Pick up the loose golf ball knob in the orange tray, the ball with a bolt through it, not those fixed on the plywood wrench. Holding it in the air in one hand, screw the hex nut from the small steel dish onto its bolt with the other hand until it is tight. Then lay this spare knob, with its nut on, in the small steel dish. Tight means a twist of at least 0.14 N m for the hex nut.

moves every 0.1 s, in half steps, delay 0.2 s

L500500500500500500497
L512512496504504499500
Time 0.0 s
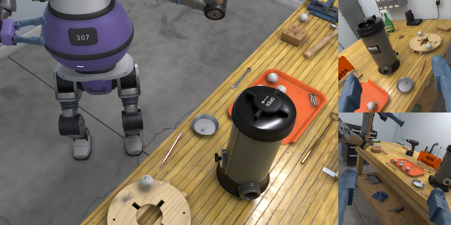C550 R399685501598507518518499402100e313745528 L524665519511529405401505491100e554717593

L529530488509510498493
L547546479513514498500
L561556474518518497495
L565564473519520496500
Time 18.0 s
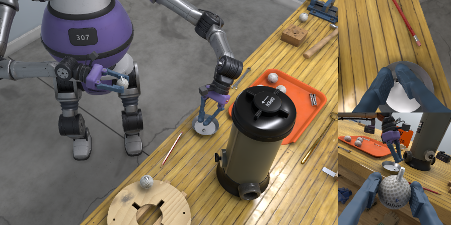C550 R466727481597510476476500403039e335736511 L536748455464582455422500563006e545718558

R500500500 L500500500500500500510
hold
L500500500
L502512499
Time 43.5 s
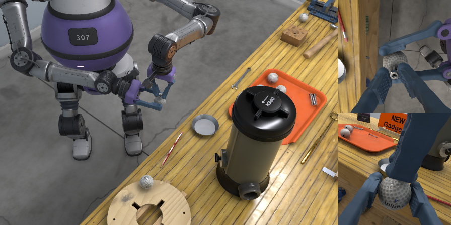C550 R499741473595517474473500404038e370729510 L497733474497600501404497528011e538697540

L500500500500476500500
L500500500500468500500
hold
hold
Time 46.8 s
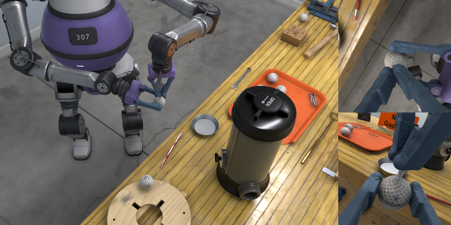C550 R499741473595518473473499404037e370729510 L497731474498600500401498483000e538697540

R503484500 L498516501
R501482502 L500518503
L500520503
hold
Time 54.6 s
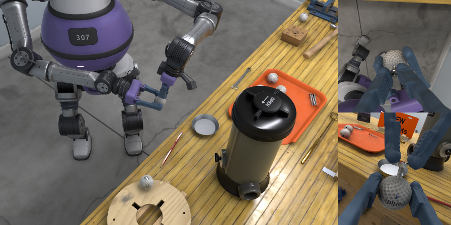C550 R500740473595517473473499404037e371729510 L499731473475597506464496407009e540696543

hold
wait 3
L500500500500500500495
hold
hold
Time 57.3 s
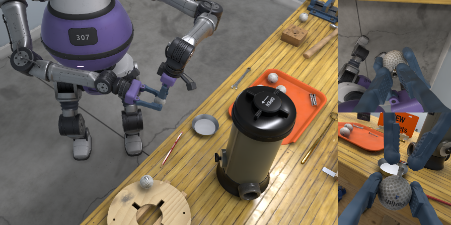C550 R499741472595519473473499404037e370729510 L499732473475597505464496407009e541696543

R504482502 L497522502
hold
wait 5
L497522502497518500500
L497522502494534502500
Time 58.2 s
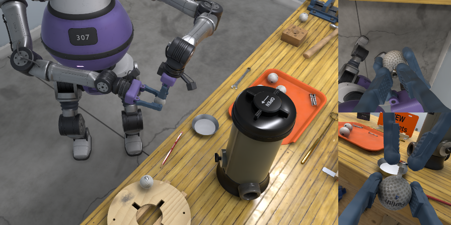C550 R500741472594519473473500404037e371729510 L499732473475597505464496407009e541696543

L498522504496526501500
hold
hold
hold
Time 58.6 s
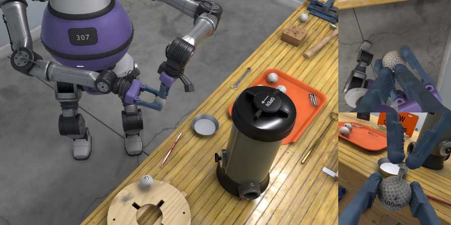C550 R500741472594519473473500404037e371729510 L499732473475597505450491414001e540696543

hold
R503482500 L497520502
R503486500 L498514504
R501490502 L498510504
R501494502 L498508504
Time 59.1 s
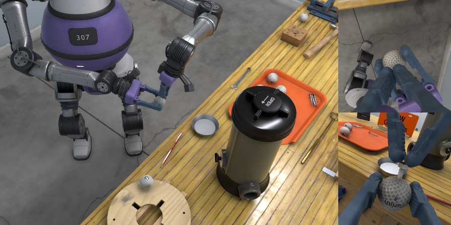C550 R500741472594519473473499404037e371729510 L499731473475597505450491414000e540696543

R500498500 L498506501
R500500500 L498504501
R498502501 L501500502
L503492500500502500514
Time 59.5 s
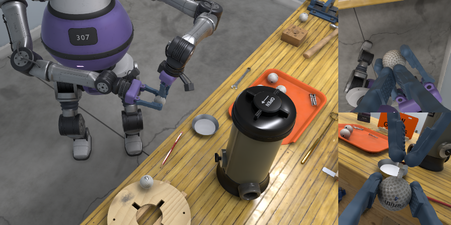C550 R500740473595517473473499404037e371729510 L499731473475597506450492414000e540696542

L503490500
R499506498 L502490499
L502494499
hold
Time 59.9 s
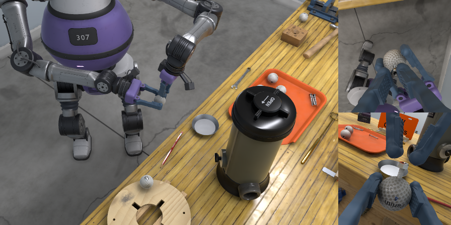C550 R500740473595517474473499404037e370729511 L500729473475597506449492414017e540695542

hold
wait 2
L497504500503492498500
L496508501504484495497
L494508502504482495500
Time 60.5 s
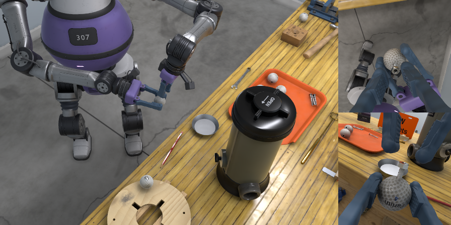C550 R500740473595517473473499404037e371729511 L500729473475597506449492414020e540695542

L496510501504484495500
L496514501503490498500
L496516501502496499500
L497510500
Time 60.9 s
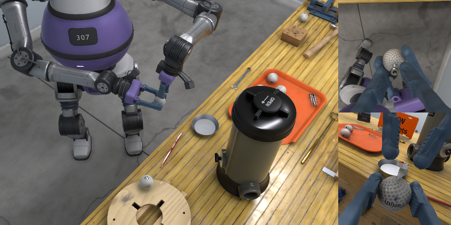C550 R500741473595517473473499404037e371729511 L499730473478597506460496409017e540695542

hold
hold
L498500501500500500483
hold
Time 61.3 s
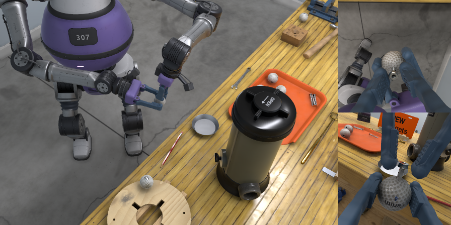C550 R500741473595517473473499404037e371729511 L498733473478597506461497408017e540696542

hold
hold
hold
hold
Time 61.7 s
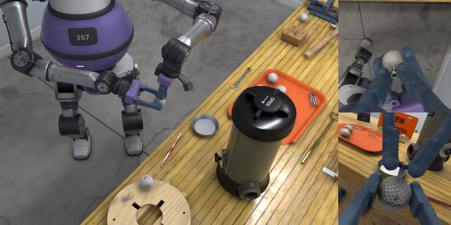C550 R500740473595517473473500404037e370729511 L498733473478597506461497408010e540696542

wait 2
L502500499498512501500
L502500499496520501500
L500500500496516501500e502494503
hold
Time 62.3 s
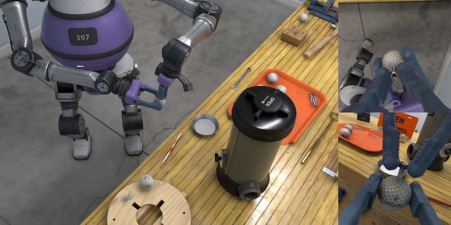C550 R500741472595518473473499404037e371730511 L498733473478597507456497410010e540696542

hold
hold
hold
hold
L500498500506474498500
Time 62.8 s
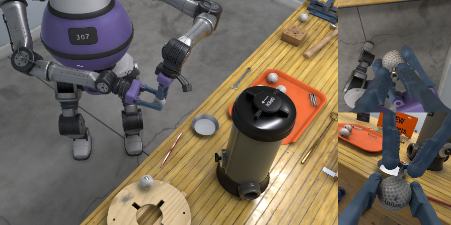C550 R500741472595517473473499404037e371730511 L498733473478597506453495412010e540695542

L500500500510452497500
L500500500508464497500
hold
hold
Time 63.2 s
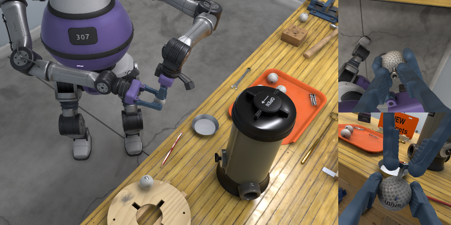C550 R499741473595517474474500404037e370729510 L498733473478597506472500404010e540695542

hold
L500500500498504501500
L500500500498508501500
L500500500498506501500
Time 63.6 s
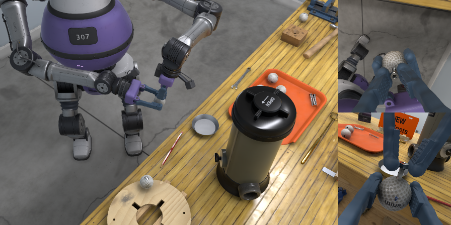C550 R500740473595517474474500404037e370728510 L498733473479598506473500404010e540695542

hold
hold
L500498500500506500500
L500500500498510501500
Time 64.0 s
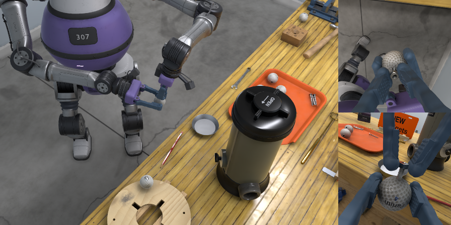C550 R500741473595517474473500404037e370729511 L498733473478597506470499405010e540695542

hold
L500500500
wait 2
L500498500499504498500
L500500500497508500500
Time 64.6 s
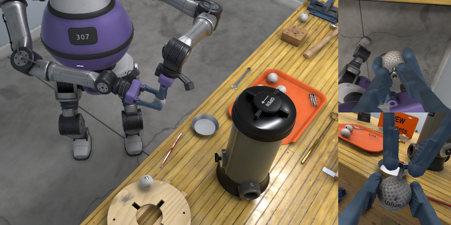C550 R500741473595517473473499404037e371729511 L498733473478597506465498406010e540695542

L500500500498508501500
hold
hold
hold
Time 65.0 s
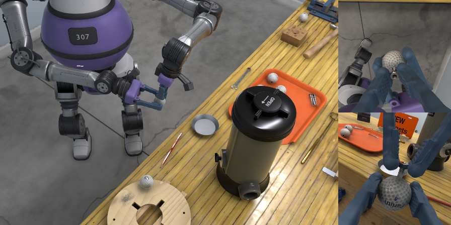C550 R500740473595517473473499404037e371729511 L498733473478597506461497408010e540695542

L500500500502494499500
L500500500502488499500
L499500498503486500500
L500500500504486499500
L500500500503486498500
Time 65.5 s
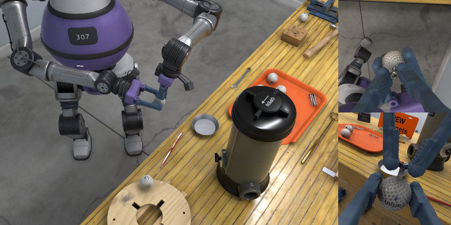C550 R500741473595517474473500404037e370729510 L498733473479597506465498406010e540695542

L500500500502486499500
hold
hold
hold
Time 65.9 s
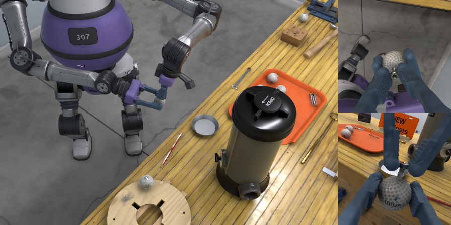C550 R499740473595517474474500404037e370728510 L498733473479597506474500403010e540695542

L500500500492542503500
L500500500484580505500
L500500500485560504500
L500498500494522502500
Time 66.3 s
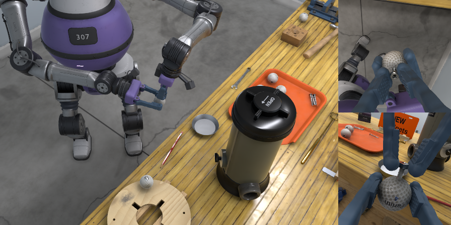C550 R500740473595517474473499404037e370729510 L498733473478597506463498407010e540695542

hold
L499500498500502500500
hold
hold
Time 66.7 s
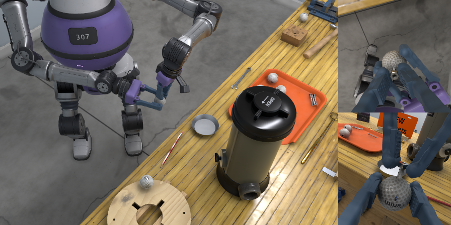C550 R500740473595517473473499404037e371730511 L498733473478597506440492420011e540696542

L500500500490546503500
L500500500480592507500
L498500501478606507500
L498500501478606507500
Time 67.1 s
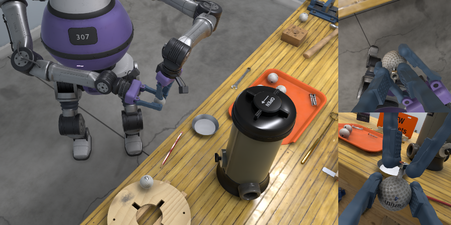C550 R500741472595517473473499404037e371730511 L498733473478597506430489430011e540696542

L500498500476608508500
L499498498478600507500
L500500500485562504500
L498500501494524502500
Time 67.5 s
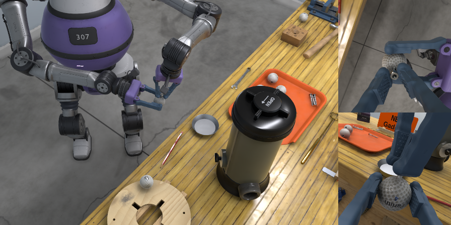C550 R499740472595517473473499404037e371729511 L498733473478597507403478505011e539697541

hold
hold
L499500498494528502500
L499500498488554504500
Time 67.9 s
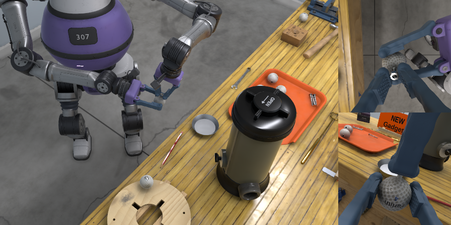C550 R500740473595517473473499404037e371730511 L498733473479597506408478533011e539697542

L500500500488556504500
L500500500490548503500
L500500500494536502500
L500500500496524501500
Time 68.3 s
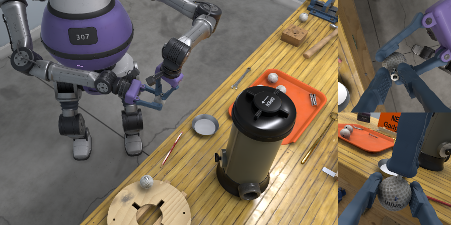C550 R500741473595517473473499404037e371729511 L498733473478597506423479560011e539697541

hold
L501500502498506501500
L501500502494528502500
L500500500490548503500
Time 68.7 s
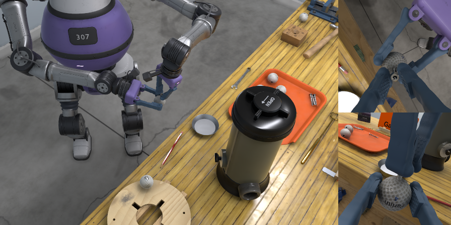C550 R500741473595517474473499404037e370729511 L498733473479598507436481575010e539698541

L500500500492536503500
hold
L498500501500504500500
hold
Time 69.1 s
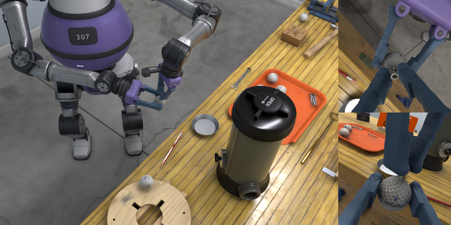C550 R500741472595517473473499404037e371730511 L498733473479597507456484589010e539698541

hold
L500500500490544503500
L500500500482582506500
L501500502482586506500
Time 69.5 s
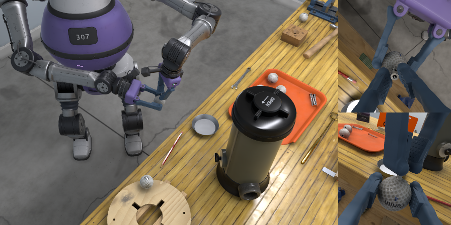C550 R499741473595517473473499404037e371730511 L498733473479597507457484589010e539698541

L500500500484574505500
L500500500488556504500
L500500500492538503500
L500500500496520501500
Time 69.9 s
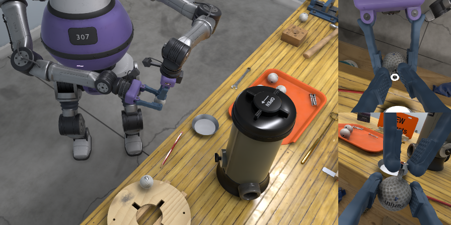C550 R500741473595517473473500404037e371729511 L498733473479597507515497599011e539698541

L500500500497510500500
L500500500494528502500
L500500500490548503500
L500500500492536503500
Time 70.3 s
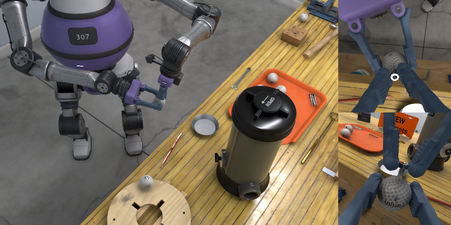C550 R500741473595517474473499404037e370729510 L498733473479598507534501594010e539699541

hold
hold
L500500500499502498510
L500500500499502498506
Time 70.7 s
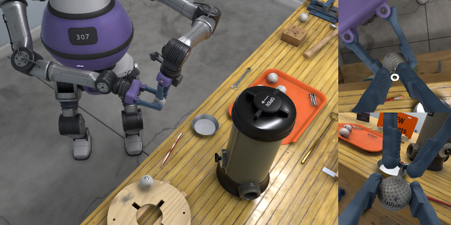C550 R500741472595517473472499404037e371730511 L498733473479597507555506584010e539699541

hold
hold
L500498500501498502500
L502494499503488500500
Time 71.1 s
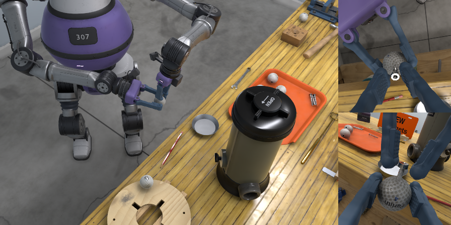C550 R500741473595517473473500404037e371729511 L498733473479598507555506583016e539699541

L502490499506474498500
L502492499512442496500e502488499
L500496500518412494500
L501500502522400493500
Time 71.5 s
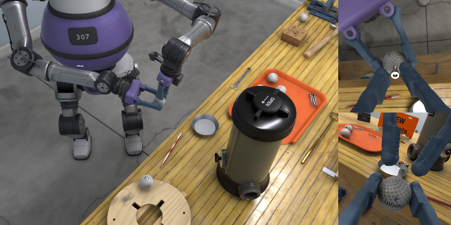C550 R500741473595517473473499404037e371729511 L498731473479597507547504588016e539698541

L500500500522398493500
L500500500522398493500
L500500500522398493500
L500500500522398493500
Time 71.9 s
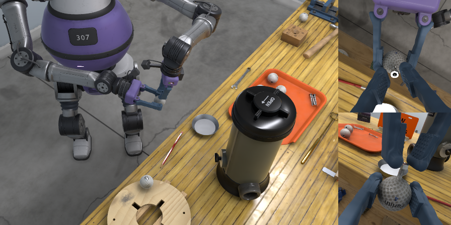C550 R500740473595517473473499404037e371730511 L498731473479597507477488597016e539697541

L500500500522398493500
L500500500522398493500
L500500500522396493500
L500500500522396493500
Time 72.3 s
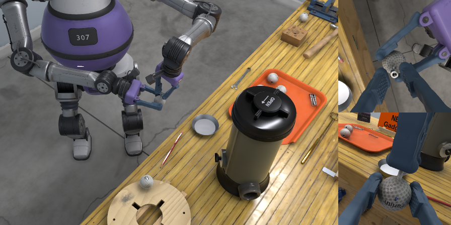C550 R500741473595517473473499404037e370730511 L498731473479597507416478550016e539696541

L500500500522398493500
L500500500522398493500
L500500500522398493500
L500500500522398493500e504492505
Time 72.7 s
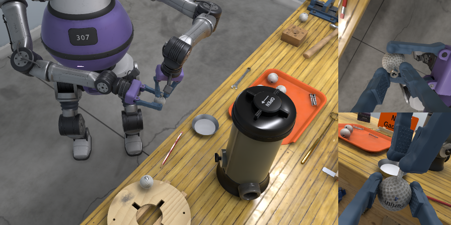C550 R500741473595517473473499404037e370730511 L498731473478597507406481473016e539696541

L500500500520404493500
L500502500512440496500
L498504501
L498504501502498499500
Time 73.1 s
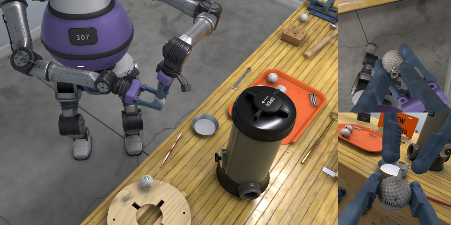C550 R500740473595517473473499404037e371729511 L498731473478597506451495413016e540695542

hold
L500500500500500500500
hold
hold
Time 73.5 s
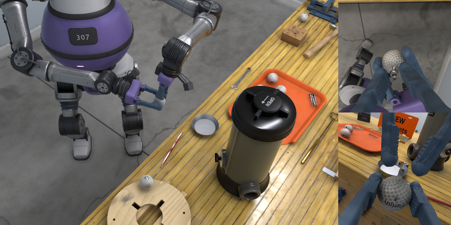C550 R500741473595517473473499404037e371729511 L498732473478597506459497409016e540695542

L500500500500496500500
L500500500502494499484
hold
L500500500500498500500
hold
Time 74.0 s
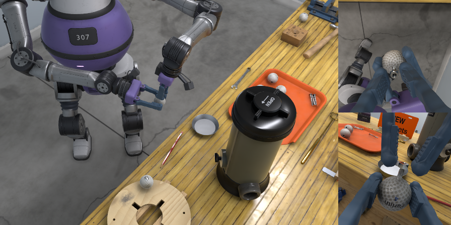C550 R500741473595517473473499404037e371729511 L498732473479597506462498408016e540695542

L500500500
hold
L499502498
R500496500 L500506500
R503490500 L500510500
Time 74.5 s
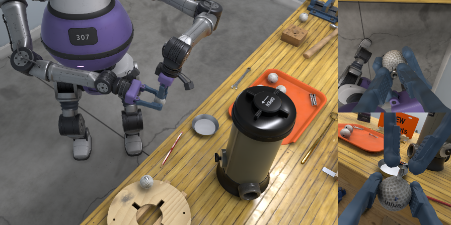C550 R500741473595517473473499404037e370729510 L498732473478597506462497407009e540695542

R503486500 L500514500
R503482500 L498518501
L498520501
hold
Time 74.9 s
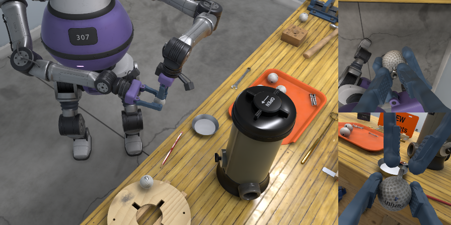C550 R499741472595519473473500404037e371729510 L498732473478597506462497408009e540695542

R506482501
hold
hold
L497522502496530501500
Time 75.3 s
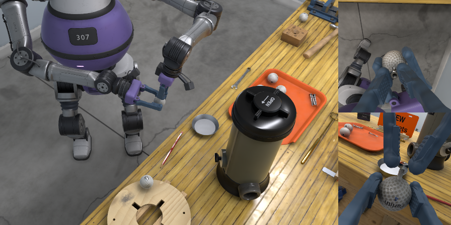C550 R500741472595519473473500404037e371729510 L498732473478597505462497408009e540695542

L497522502490556503500
L498522504494542502500
hold
hold
